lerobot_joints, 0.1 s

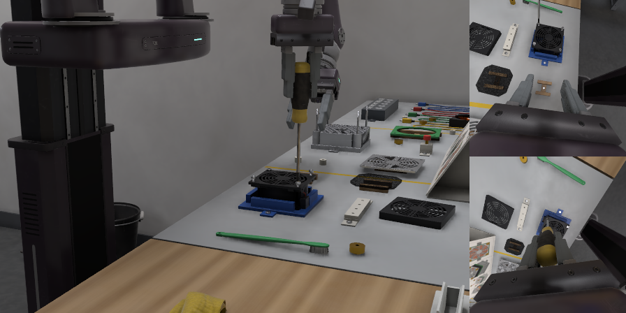R joints -15 20 33 94 0 33 -108, 426 -92 1037, 0 0 -100, -85 -53 0, 30. L joints 16 32 51 89 66 45 11, 372 127 943, 1 -67 -74, -100 0 -1, 55. Torso joints 830. Base. Camera 731 -1068 1163, -39 89 -23, 92 40 0
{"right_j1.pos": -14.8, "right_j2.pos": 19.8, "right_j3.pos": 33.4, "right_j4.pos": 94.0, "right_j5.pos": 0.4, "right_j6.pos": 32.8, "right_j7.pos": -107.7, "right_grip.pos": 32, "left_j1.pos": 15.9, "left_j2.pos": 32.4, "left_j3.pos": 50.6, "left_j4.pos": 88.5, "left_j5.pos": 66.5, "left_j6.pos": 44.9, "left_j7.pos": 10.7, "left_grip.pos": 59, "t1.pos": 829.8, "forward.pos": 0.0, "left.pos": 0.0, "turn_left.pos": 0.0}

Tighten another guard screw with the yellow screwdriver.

{"right_j1.pos": -14.8, "right_j2.pos": 20.5, "right_j3.pos": 33.8, "right_j4.pos": 93.7, "right_j5.pos": 0.4, "right_j6.pos": 32.1, "right_j7.pos": -108.7, "right_grip.pos": 0, "left_j1.pos": 15.8, "left_j2.pos": 32.5, "left_j3.pos": 50.6, "left_j4.pos": 88.5, "left_j5.pos": 66.5, "left_j6.pos": 44.9, "left_j7.pos": 10.7, "left_grip.pos": 59, "t1.pos": 829.8, "forward.pos": 0.0, "left.pos": 0.0, "turn_left.pos": 0.0}
